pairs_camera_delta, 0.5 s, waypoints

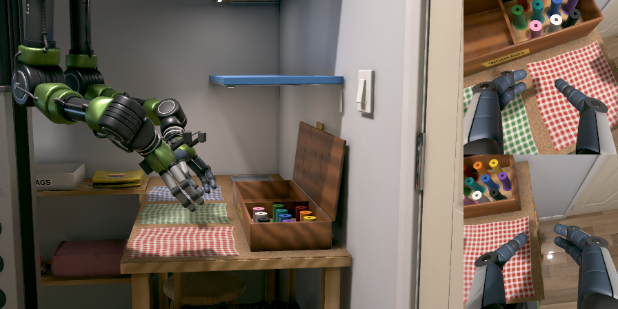R -80 94 1251, 61 78 12, 2 14 -99, 43, tips 0 -31 146, 12 29 146, -12 29 147. L -72 88 1531, 55 83 -10, -36 13 -92, 45, tips 0 31 146, 12 -30 147, -12 -31 147. Base. Camera 410, -1 -99 -14

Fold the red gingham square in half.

R: position x=-6 y=+19 z=+15 rotation rx=-6.0 ry=-17.3 rz=+2.8 grip=+2 thumb thumb_x=+0 thumb_y=-1 thumb_z=+0 index index_x=+0 index_y=+1 index_z=+0 middle middle_x=+0 middle_y=+2 middle_z=+0 | L: position x=-9 y=+13 z=+1 rotation rx=+5.9 ry=+11.2 rz=+5.8 grip=+1 thumb thumb_x=+0 thumb_y=+0 thumb_z=+0 index index_x=+0 index_y=+0 index_z=+0 middle middle_x=+0 middle_y=+0 middle_z=+0 | base forward=+0 left=+0 turn_left=+0.0
